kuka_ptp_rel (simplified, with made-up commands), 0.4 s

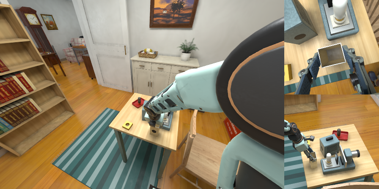R joints -47 12 -5 128 -33 26 69, 403 244 107, 39 1 -92, 1 -100 0, 58. Torso joints 272. Camera 0 169 644, 74 32 -59, 39 -92 0

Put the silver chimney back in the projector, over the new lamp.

PTP_REL {A1 0.70, A2 -2.15, A3 0.84, A4 -0.59, A5 1.91, A6 2.31, A7 -2.29}
GRIP(52.5)
